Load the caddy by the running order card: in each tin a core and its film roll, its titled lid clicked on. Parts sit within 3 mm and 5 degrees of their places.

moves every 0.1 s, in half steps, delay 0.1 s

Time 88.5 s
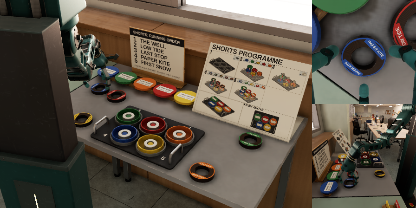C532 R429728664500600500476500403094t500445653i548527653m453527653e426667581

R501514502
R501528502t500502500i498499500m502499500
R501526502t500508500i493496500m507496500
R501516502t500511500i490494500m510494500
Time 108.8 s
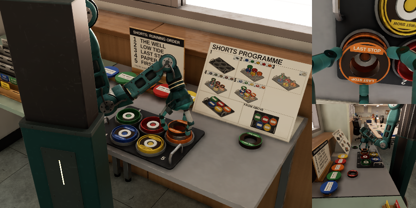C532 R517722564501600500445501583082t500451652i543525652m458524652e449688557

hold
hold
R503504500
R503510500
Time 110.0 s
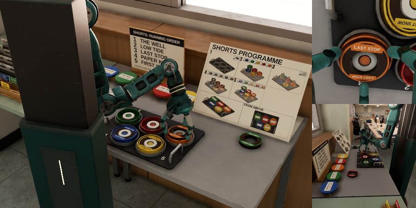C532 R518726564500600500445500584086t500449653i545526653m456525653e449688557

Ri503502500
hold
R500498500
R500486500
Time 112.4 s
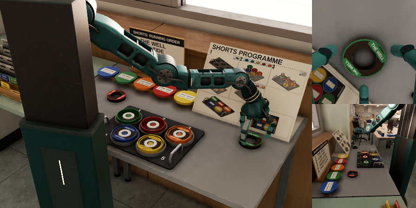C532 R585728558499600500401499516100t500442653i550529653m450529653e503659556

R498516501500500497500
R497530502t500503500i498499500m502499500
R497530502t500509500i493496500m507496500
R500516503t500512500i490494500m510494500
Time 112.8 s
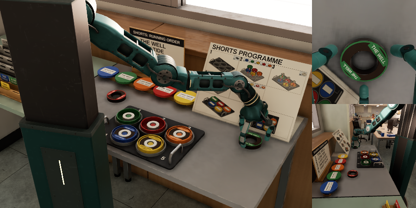C532 R584732558500600500401500516098t500443653i549529653m451528653e503659557

R500508500t500511500i490494500m510494500
Rt500500499i498499500m502499500
Rt500503499i493496499m506497499
Rt500508499i487493498m512493498
Rt500511499i486492498m513492498
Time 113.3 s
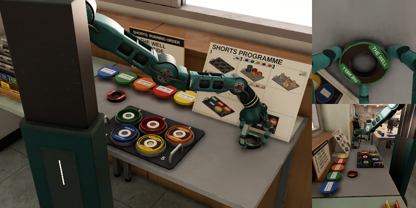C532 R584734558501600500401500516084t500450652i544525652m457525653e503658557

hold
R500498500
R500486500
R498470501
R497454502i487492498
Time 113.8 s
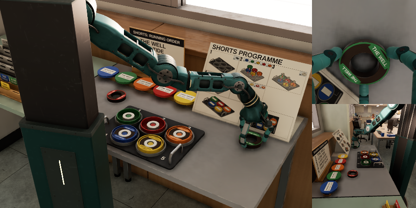C532 R585732558500600500401500516082t500451652i543525652m458524652e503659557

R488448504
R473454508
R454470516
R430482525
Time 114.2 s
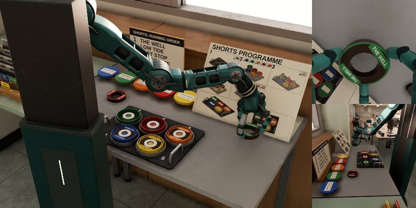C532 R580722559501600500401501516082t500451652i543525652m458524652e498664557

R410490531500500500500
R393494536
R383494539
R379494540
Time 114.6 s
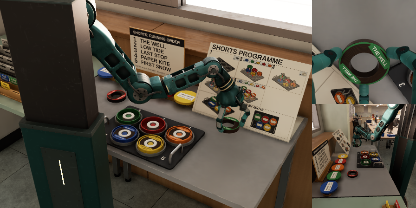C532 R560720566502600500401502515082t500451652i543525652m458524652e481677559

R377496542
R380498542
R380500542
R378502543
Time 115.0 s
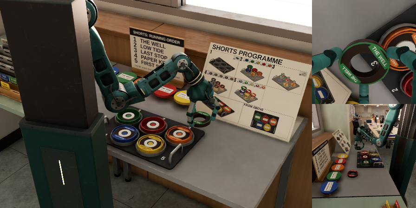C532 R534719575502600500401502515082t500451652i543525652m458524652e460686559

R378502543
R378504543
R380506542i487491498
R380508542i487491498
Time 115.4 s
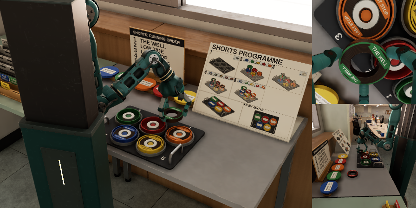C532 R507719584502600500401502515082t500451652i543525652m458524652e441689554

R380510542i487491498
R384510541i487491498
R392510538i487491498
R407510534i487491498
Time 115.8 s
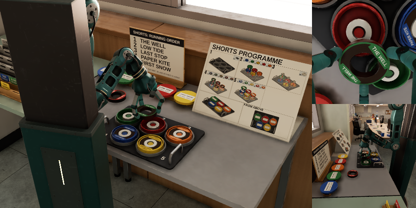C532 R482721593502600500401502516082t500451652i543525652m458524652e432688544

R426510529i487491498
R449508520i487491498
R469504512i488491498
R485502507i488491498
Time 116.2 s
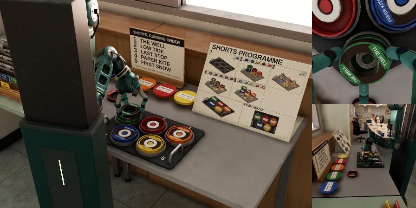C532 R468722598502600500401502516082t500451652i543525652m458524652e435688540

Ri488491498
Ri488490498
Ri488490498
R500502500i488490498
R500512500501500502500i488490498
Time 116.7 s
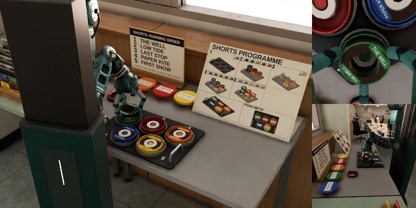C532 R467723598501600500401501516082t500451652i543525652m458524652e435688541

R500522500t500507499i491493499m509494499
R500520500t500502500i497498500m503498500
R500512500t500499500i501500500m499500500
Rt500499500i501501500m499501500
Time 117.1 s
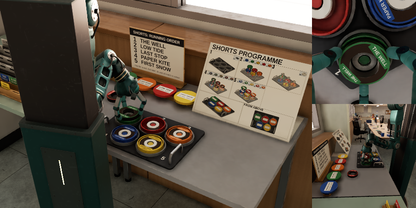C532 R467726598500600500401500516084t500450652i544525653m457525653e435688539

Rt500498500i501501500m498501500
Rt500498500i502501500m498501500
Rt500495500i504502500m495503500
hold
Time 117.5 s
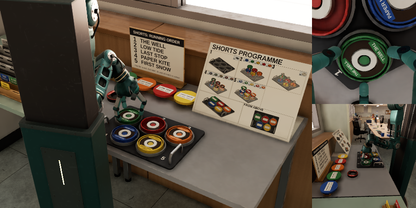C532 R467727598500600501401500516088t500448652i546526653m455526653e435688539

Rm497502500
R500498500t500499500
R500486500
R500474500
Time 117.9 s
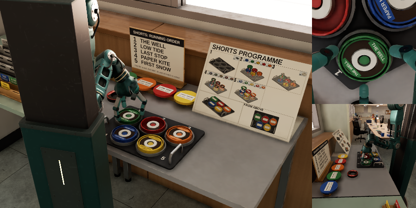C532 R467726598500600501401500516095t500444652i548528652m452528653e435688539

R498474504498498501500
R497482510498496501500t500498500i502501500m498501500
R492488525500488500500
R484492544500480500500t500498500m498501500
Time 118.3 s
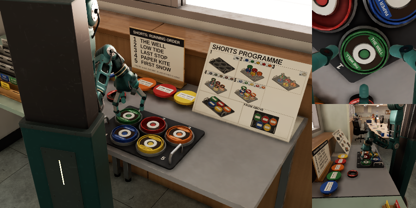C532 R466721600500600500401500513097t500443652i549528653m451528653e435688542

R477492567500468500500
R470490588500460500500
R463492604500452500500
R459498612501446502500
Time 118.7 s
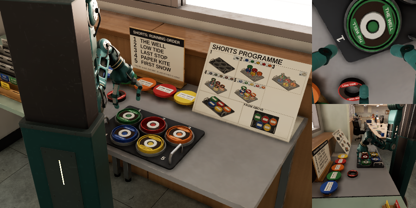C532 R461719616500600500401500488099t500442652i550529652m450529653e438689552

R460510611501448502500
R465524600501454502500
R471534582503460500500
R479536563503470500500
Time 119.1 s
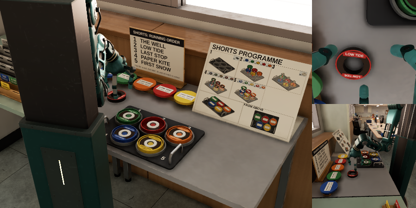C532 R452723639500600499412499452099t500442652i550529652m450529653e438687567

R486530540503480500500
R493520523503488500500
R497510510
R500502503501500502500
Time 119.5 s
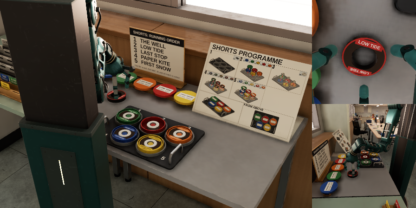C532 R450728647500600500420500441099t500442652i550529652m450529653e437687572

hold
hold
R500516497
R502530496t500503500i498499500m502499500
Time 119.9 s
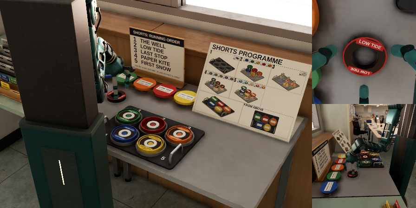C532 R449729647500600500419500441099t500442652i550529652m450529653e437686572

R502528496t500509500i493496500m507496500
R502516499t500512500i490494500m510494500
R502508499t500511500i490494500m510494500
Rt500501500i497498500m503498500
